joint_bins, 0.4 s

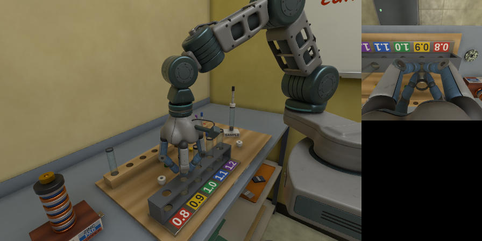R joints 45 -103 31 93 1 55 15, 405 244 117, 1 1 -100, 73 68 2, 18, tips 0 -18 157, 18 0 157, 0 19 157, -19 0 157. Torso joints 593. Base. Camera 131 575 424, 59 -72 -36, -78 -62 -6

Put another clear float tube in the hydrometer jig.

128 128 129 129 128 127 128 36 128 117 132 144 127 135 128 145 135 112 127 135 128 128 128 128
